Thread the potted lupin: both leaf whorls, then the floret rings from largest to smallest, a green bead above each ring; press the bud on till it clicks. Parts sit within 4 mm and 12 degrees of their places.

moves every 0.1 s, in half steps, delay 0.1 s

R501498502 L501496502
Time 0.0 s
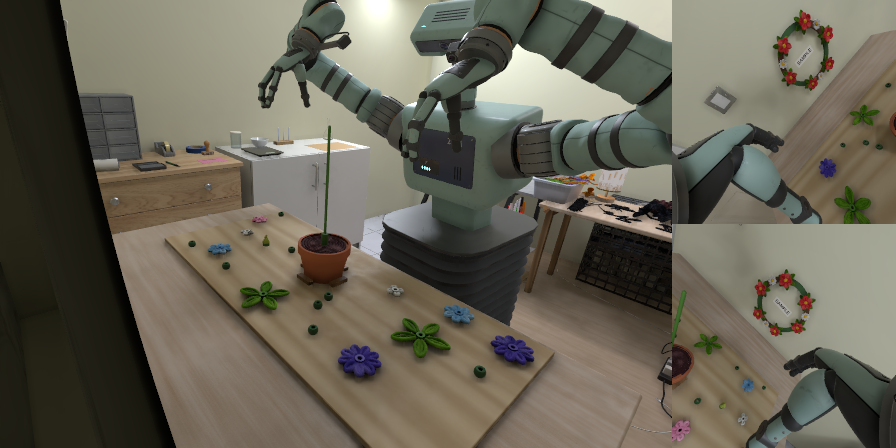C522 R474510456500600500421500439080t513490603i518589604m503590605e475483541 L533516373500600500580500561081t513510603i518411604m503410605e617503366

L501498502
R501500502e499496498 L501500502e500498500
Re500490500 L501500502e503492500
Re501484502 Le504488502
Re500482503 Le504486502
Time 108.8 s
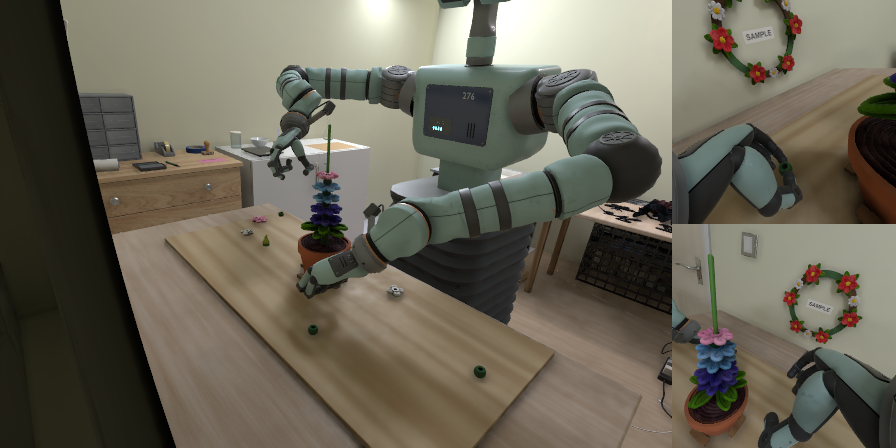C522 R478549442535587465429500429033t513508592i513570592m505537562e470501547 L496578388475587543587500549006t514475590i515450592m505463558e597516372

R453548578 L514396520t501496499m500500497e514438486
R453550578 L515396524e517440489
R451550576 L516396526
R451550576 L519398526
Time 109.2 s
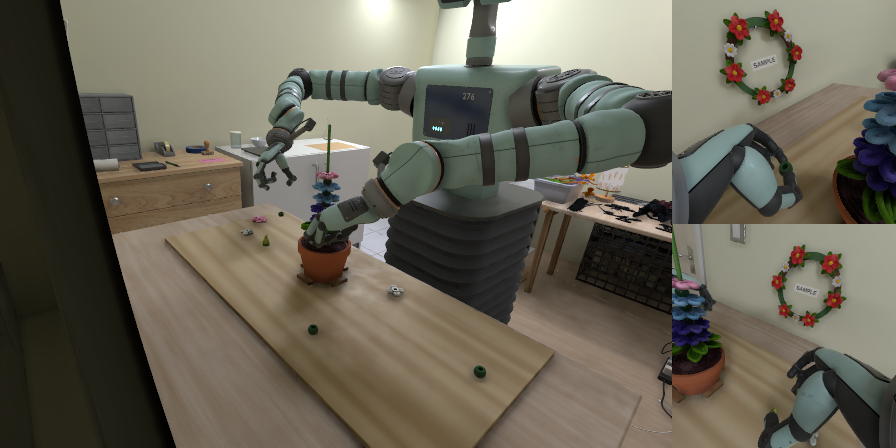C522 R467560459535587465429500429033t513508592i513570592m505537562e474502562 L499556392475587543587500549006t515475590i515450592m505463555e602503369

R451548576 L517396524
R453548578 L516396526
R454548576 L514398527
R456544572 L511400532
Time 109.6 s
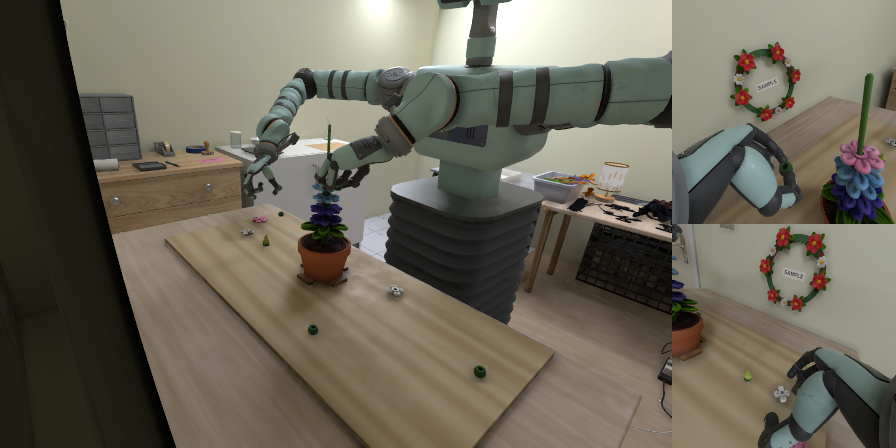C522 R456572475535587464429500429033t513508592i513570592m505537562e477502571 L502534398475587543587500549006t515475590i515450592m505463555e605491369

R461540563500498500500e517536530 L508402538
R476528540500496500500e526580535 L500422538
R484516528500500500500e528582531 L495442538
R489508525501506502500e518540519 L492452538
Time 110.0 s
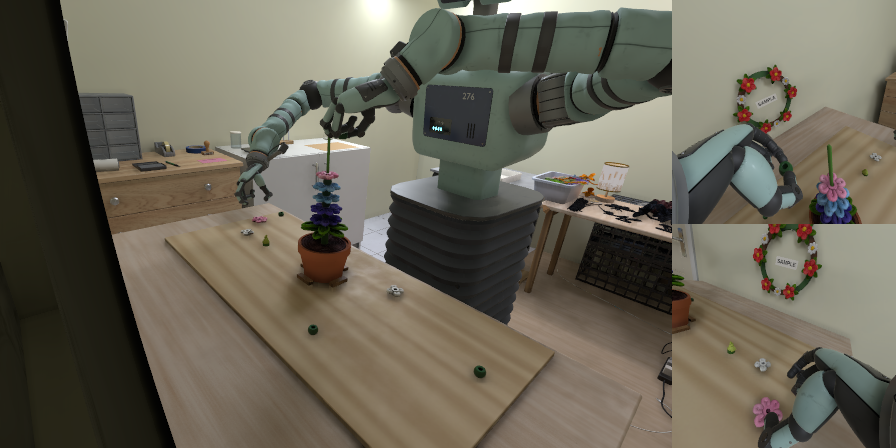C522 R449579487536587465429500429033t513508592i513570592m505537562e483514578 L502515407476587543587500549006t515475590i515450592m505463555e603482371

R496502511 L491466533
R501498502 L490482526
L494492515
L500496503
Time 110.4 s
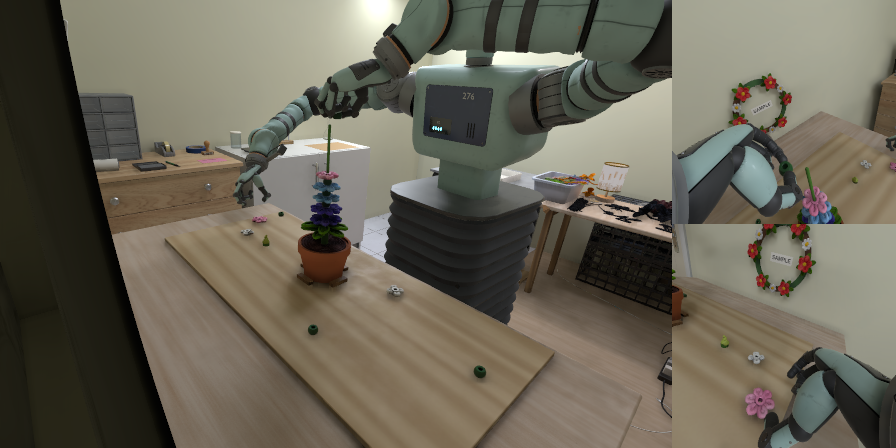C522 R449580487535587465429500430033t513508592i513570592m505537562e483515579 L500512412476587543587500549006t515475590i515450592m505463555e599479373

hold
hold
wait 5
L504498499
L506498498
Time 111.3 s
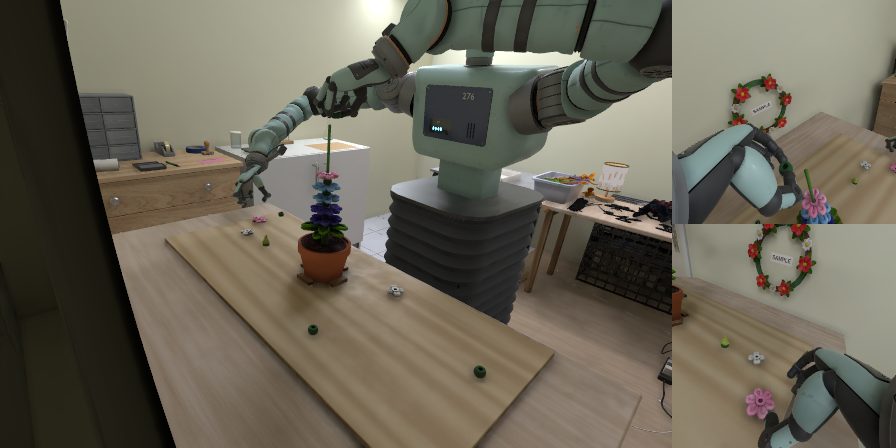C522 R449579487535587465429500430033t513508592i513570592m505537562e483515579 L500512412476587543587500549006t515475590i515450592m505463555e599479373

hold
hold
hold
L498498507
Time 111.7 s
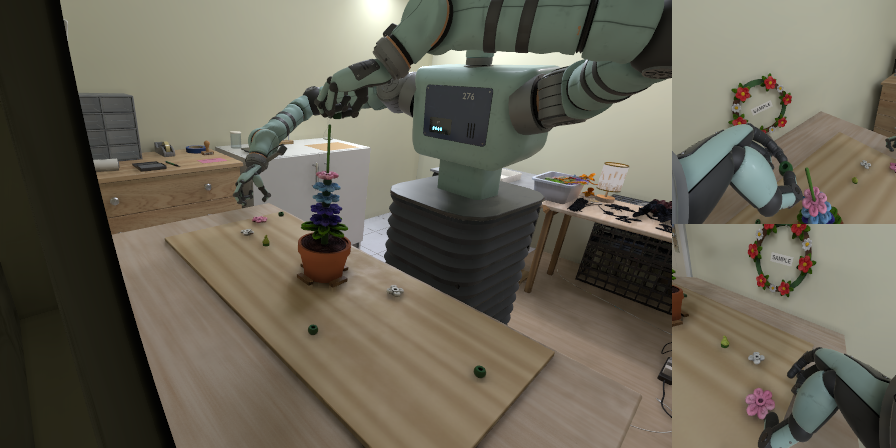C522 R449579487535587465429500430033t513508592i513570592m505537562e483515579 L500512411476587543587500549006t515475590i515450592m505463555e600479373

L496500514
L499500511
hold
L503498500
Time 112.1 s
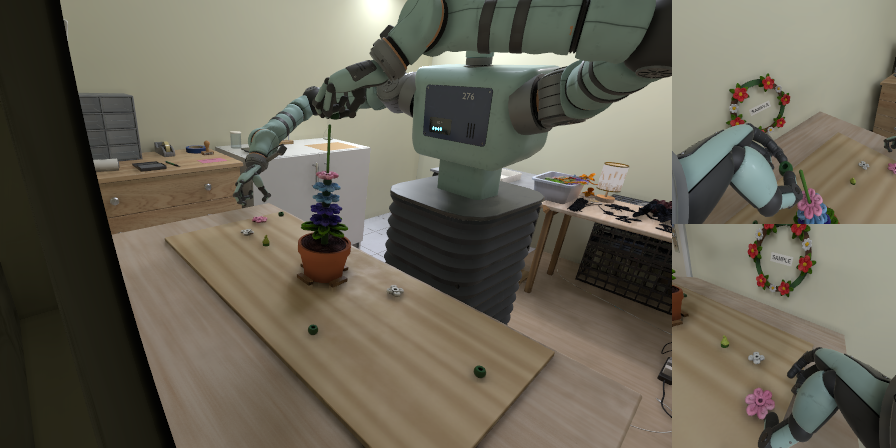C522 R449579487535587465429500430033t513508592i513570592m505537562e483515579 L499513413476587543587500549006t515475590i515450592m505463555e598479373

hold
hold
hold
R504496499
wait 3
